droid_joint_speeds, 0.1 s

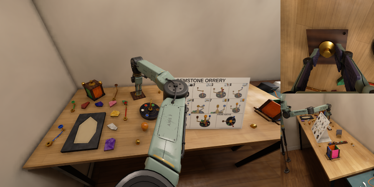R joints 23 103 -95 62 -76 92 102, 865 94 42, 0 0 -100, -89 -45 0, 40. Torso joints 592. Base. Camera 242 9 514, 78 8 -62, 10 -99 0

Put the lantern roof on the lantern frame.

[-0.01, -0.01, 0.00, -0.01, 0.00, 0.00, 0.00, 0.67, 0.000, 0.000, 0.000, 0.00]
